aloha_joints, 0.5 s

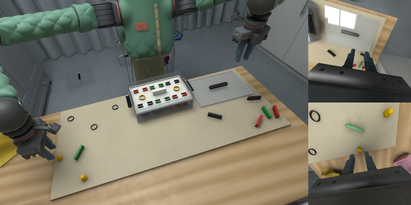R joints 111 62 -112 96 -81 85 -62, 791 -465 74, 0 0 -100, 100 9 0, 30. L joints 124 62 -110 123 108 -90 63, 613 299 183, 0 0 -100, -8 100 0, 28. Torso joints 443. Camera 1120 -127 587, -66 7 -74, 19 98 -8
[2.167, 1.090, -1.923, 2.152, 1.887, -1.571, 1.095, 0.25, 1.932, 1.076, -1.949, 1.683, -1.411, 1.488, -1.091, 0.28, 0.443]

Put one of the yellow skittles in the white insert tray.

[2.167, 1.090, -1.923, 2.151, 1.887, -1.571, 1.095, 0.25, 1.905, 1.075, -1.951, 1.686, -1.426, 1.464, -1.086, 0.28, 0.443]
